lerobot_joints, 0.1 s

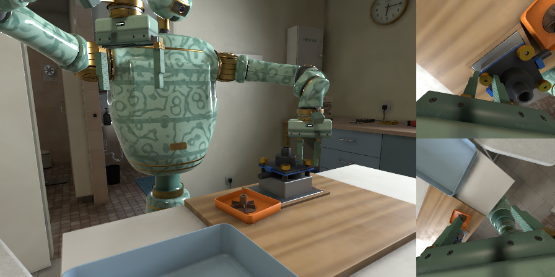R joints 116 45 -92 112 -112 119 -113, 413 -190 337, 0 0 -100, -64 -77 0, 110. L joints 80 58 -88 108 109 -98 32, 439 288 117, 1 0 -100, -75 -66 0, 30. Torso joints 380. Base. Camera 946 -285 309, -88 44 -17, 45 89 -2
{"right_j1.pos": 115.9, "right_j2.pos": 45.2, "right_j3.pos": -92.1, "right_j4.pos": 111.9, "right_j5.pos": -112.1, "right_j6.pos": 118.8, "right_j7.pos": -112.9, "right_grip.pos": 100, "left_j1.pos": 79.5, "left_j2.pos": 57.9, "left_j3.pos": -87.8, "left_j4.pos": 108.1, "left_j5.pos": 108.5, "left_j6.pos": -98.5, "left_j7.pos": 32.0, "left_grip.pos": 27, "t1.pos": 380.3, "forward.pos": 0.0, "left.pos": 0.0, "turn_left.pos": 0.0}

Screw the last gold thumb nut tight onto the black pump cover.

{"right_j1.pos": 115.9, "right_j2.pos": 45.2, "right_j3.pos": -92.1, "right_j4.pos": 111.9, "right_j5.pos": -112.0, "right_j6.pos": 118.8, "right_j7.pos": -112.9, "right_grip.pos": 100, "left_j1.pos": 81.2, "left_j2.pos": 57.8, "left_j3.pos": -90.1, "left_j4.pos": 108.0, "left_j5.pos": 108.6, "left_j6.pos": -97.4, "left_j7.pos": 59.8, "left_grip.pos": 27, "t1.pos": 380.3, "forward.pos": -0.1, "left.pos": 0.0, "turn_left.pos": 0.0}
